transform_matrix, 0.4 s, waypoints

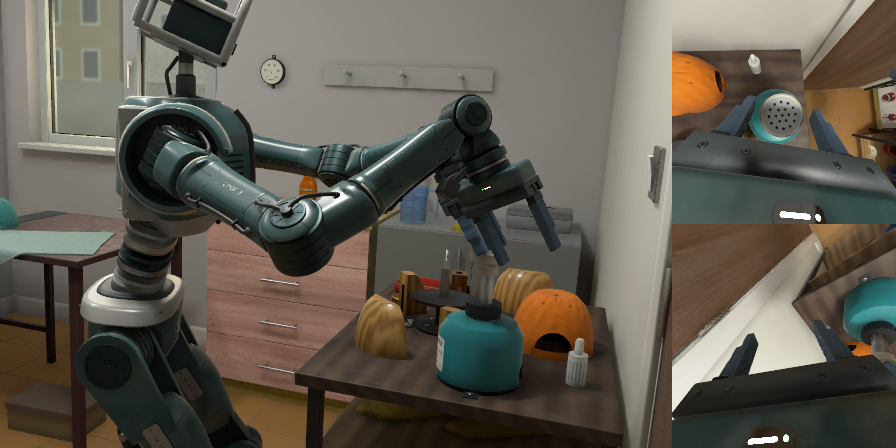R 584 -386 1085, 47 -15 -87, -58 69 -43, 78. L 588 -193 1050, 44 -34 -83, -62 -78 -1, 76. Base. Camera 250 -1329 1284, 6 98 -18, 100 -5 5
right matrix: -0.668 -0.576 0.471 0.584 -0.704 0.694 -0.149 -0.386 -0.241 -0.431 -0.869 1.085; gripper: 0.078
left matrix: 0.646 -0.622 0.443 0.588 -0.520 -0.783 -0.342 -0.193 0.559 -0.009 -0.829 1.050; gripper: 0.076
base: 0.000 0.000 0.000

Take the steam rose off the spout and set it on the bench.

right matrix: -0.668 -0.577 0.471 0.584 -0.704 0.694 -0.148 -0.386 -0.242 -0.431 -0.870 1.085
left matrix: 0.646 -0.622 0.442 0.590 -0.519 -0.783 -0.343 -0.194 0.560 -0.008 -0.829 1.025
